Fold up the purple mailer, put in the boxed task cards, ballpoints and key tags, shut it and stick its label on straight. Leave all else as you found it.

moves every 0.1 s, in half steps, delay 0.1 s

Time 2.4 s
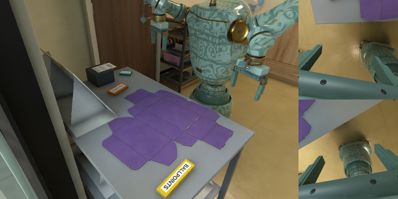C534 R515590514500600501455499589110e500536584 L600606422500600500454500589110e656517451

hold
B501502504
B505507513
R502500498 B510514525
R501500496 L501502496 B514521536
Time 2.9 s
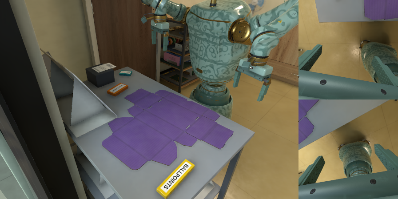C534 R516589506500600500452500587110e499536576 L605606418500600499451501587110e660517448

B516527545
L502500500 B518531552
B520533556
B520533556
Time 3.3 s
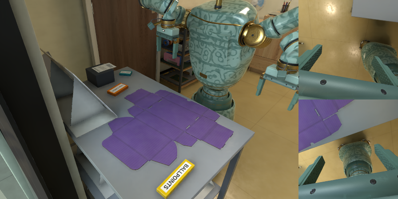C534 R525589479500600501440500580110e498536551 L624606403500600500440500580110e673517442

B519531553
B518528548
B515524541
B511518531
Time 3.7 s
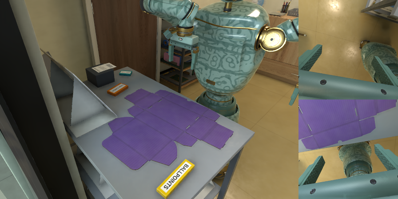C534 R541590447500600501427499569110e503536508 L652606389500600500427500568110e695518436

B507511519
hold
hold
hold
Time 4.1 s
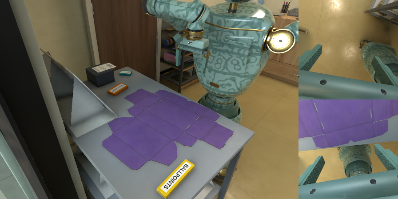C534 R544589441500600501425499566110e504536501 L657606387500600500425500566110e699518435

hold
hold
hold
hold
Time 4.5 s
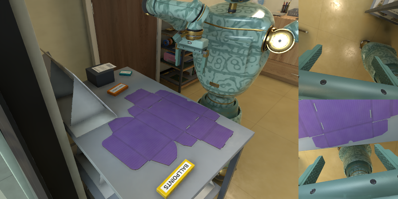C534 R544590441500600501425499566110e504536501 L657606387500600500425500566110e699518435

R535514515504514463500 L473516506503516516500
R565524528508528426500 L445532509503530530497
R562514531511534415500 L431532511501534534500
R549494531515538415500 L427526514499536535500
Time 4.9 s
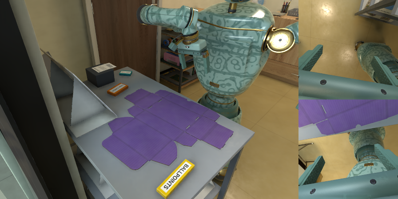C534 R553593445535594502438521576110e498547503 L649611388486599502436489576107e703524432

R535478529519544416500 L424520516497536535500
R518468525526546419500 L422516519497534535497
R498462523530544420500 L420510519495534533500
R483456521532544422500 L420502521493532533500
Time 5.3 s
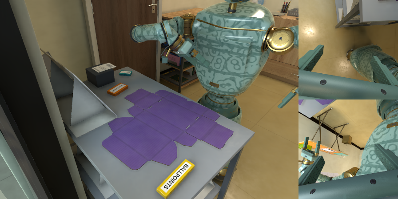C534 R560587451582557494485532594110e487572516 L632615392462592508464477590104e709539426

R468450517536544423500 L419496523493532532500
R457446513538542423500e496568590 L421492523493530532497
R446444507540540423500e501554585 L423490524493528530500
R439440502542536422500 L423484526493528530500
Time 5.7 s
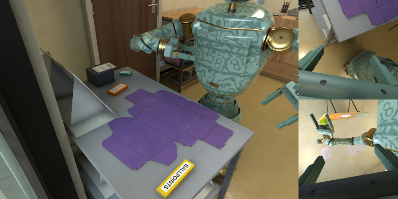C534 R552576454596509472528500596110e485590534 L614614397444581515493477597101e708552420

R436434490544530420500 L424480528492526528500
R433430474544526418500 L426476528492524528496
R430426453544520418500 L426472528492522526500
R426426431543516416500 L427470528494520523500
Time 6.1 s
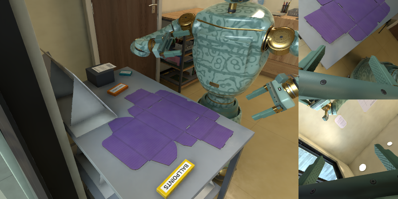C534 R538562449579469448533450580110e486599547 L597610403432569523517484597097e704566412

R425436411543514416500 L429470526497516519500
R427450396545510416500 L432470517500512514497
R429470386550510417500 L436474502503506508500
R432494381554510420500 L441484487506498497500
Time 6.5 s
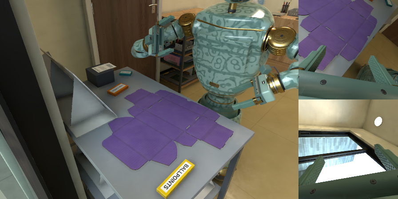C534 R522549429547450427495416554110e489602538 L581604407427561531530489595094e693581405

R435518385557510424500 L448496468506492489500
R438538390559512426500 L452506451505490483497
R441558400561514427500 L453512447499492480500
R445576412562516429500e506462448 L454514451495496479500
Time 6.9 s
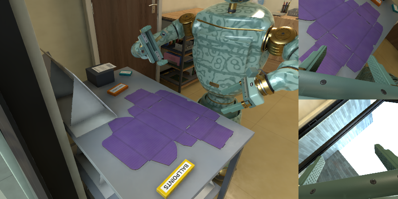C534 R508555404517469406448416518110e489596524 L569603399432567530524482595091e676588398

R450590429562522431500e511470452 L453512457491500481500
R455600446564524433500e511468456 L450512464487504484497
R460606468565528435500e512468460 L445512472485508484500
R466610489565530437500 L442512479483510484500
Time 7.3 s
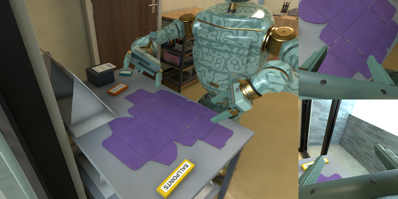C534 R497575389496513401413450498110e491588514 L558606390442578526523486596088e658588393

R471606509564534441500 L442512489481514485500
R477600524562536445500 L441512497484518486497
R484590541561538450500 L442510505484520486500
R489580556561538454500 L443510513484520486500
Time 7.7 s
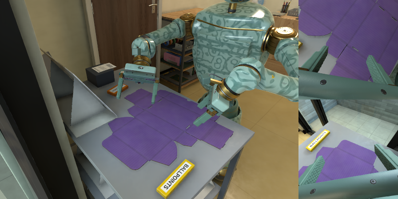C534 R490601393488565425401497513110e494581505 L543609388457588522536495593085e633583393

R493566568560540460500 L445510521484522488500
R498552573559540464500 L446512527486524488497
R500536579558538468500 L449512535488524488500
R501522583554538473500e511462480 L452512540488526486500
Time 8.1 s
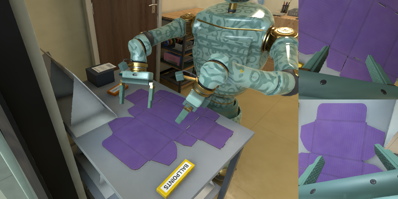C534 R489613407493591459409511541110e496577501 L532612392468593519550499587082e619580397

R501508583553536477500e511460482 L457512545488528486500
R500496577548532482500 L461512549490526487500
R499494547531518489500 L478508530493514493500
R501496516 L493500509498504498497
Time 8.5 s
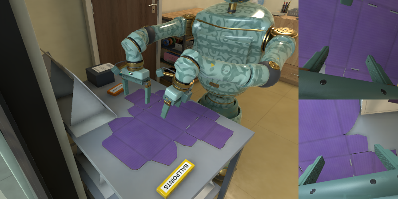C534 R489614423502600495424505565110e498570497 L522615402481597517566500575082e603577405

L502498502500500500497
L500498502500500500500
hold
hold
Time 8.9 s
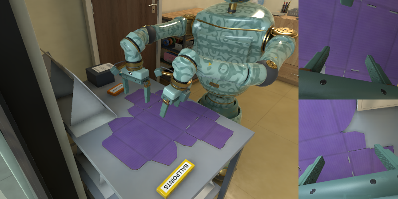C534 R489614424503600497425504566110e499569496 L522615402482597516566500575079e602577406

L502498500
hold
hold
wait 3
R503498504 L502498502
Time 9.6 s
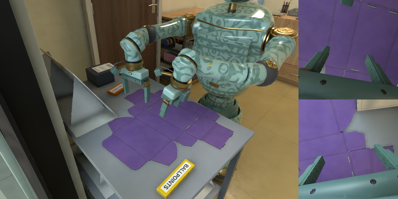C534 R489614424503600497425504566110e499569496 L522614402482597516566500575079e602577406

hold
hold
hold
R501540504 L503538495
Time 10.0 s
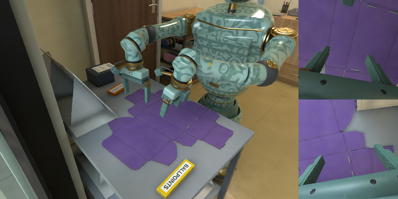C534 R489614424503600497425504566110e499569497 L522614402482597516566500575079e602577406

R503578506 L507576491
R503582504 L505578493
R500564502 L504558497
R501546504 L502538502
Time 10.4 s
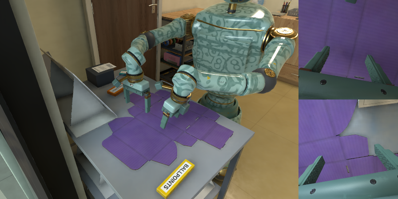C534 R490629425503600497425504566110e498576498 L523629400482597517566499575079e603584406

R502532502 L502526502
R500516500 L500514500
hold
hold
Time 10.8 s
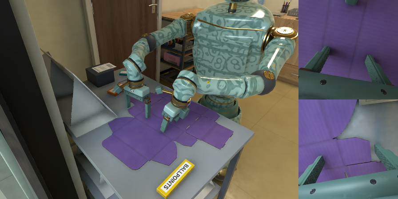C534 R490634425503600497424504565110e499580498 L523632400481597516566500575079e603587407

R511502490 L502516502
R518500483 L501520504
R516500485
L501520504
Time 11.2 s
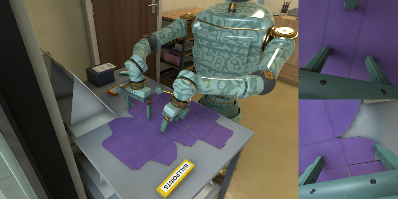C534 R491634424502600498425503566110e501580496 L523632400481597516566501575079e603587407

R507494493
R509488492497500496500
R509480492495500495500
R511476490492500491500
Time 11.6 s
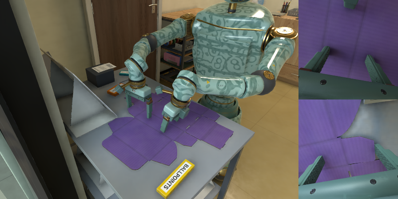C534 R491632424503600497425504566110e500579496 L523632400482597516566501575079e603587407

R512470488492500491500
R516468487492498491500
R520466485490498489500
R521468482490500487500
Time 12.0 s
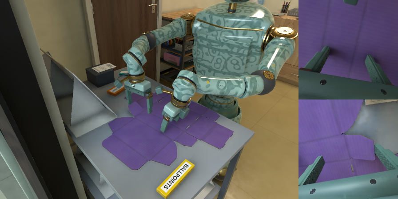C534 R493625422508599493425511566110e499576497 L523632400482597516566501575079e603587407

R523472480490500487500
R527478477490500487465
R532490473488500486500
R537508468487498484460
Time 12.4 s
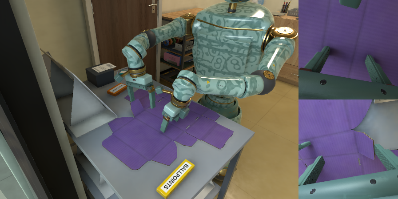C534 R495619420512598488426517565097e499575497 L523632400481597515566501575079e603587407

R536538470487498482461
R520560483487500482461
R507566493487502484500
R508546489488500486500
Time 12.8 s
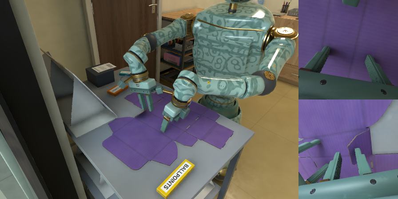C534 R502626415524594478429533562030e500581497 L523632400481597516566501575079e604587407

R507528493492500491500
R502510498
hold
hold
